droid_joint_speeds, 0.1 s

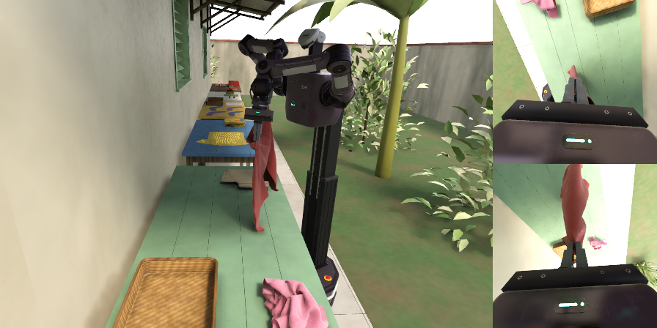R joints 140 25 -91 122 -69 29 -25, 361 28 1396, 29 24 -93, -68 73 -2, 4. L joints 132 31 -128 94 -75 23 6, 550 222 1282, 15 12 -98, 66 -76 0, 2. Torso joints 936. Base. Camera 1248 1240 1625, -51 -79 -35, -85 53 3

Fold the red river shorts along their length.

[-0.13, 0.00, 0.05, 0.08, -0.05, -0.13, 0.76, 1.00, 0.03, -0.05, -0.01, 0.01, 0.00, -0.14, 0.04, 0.97, 0.000, 0.000, 0.000, 0.00]
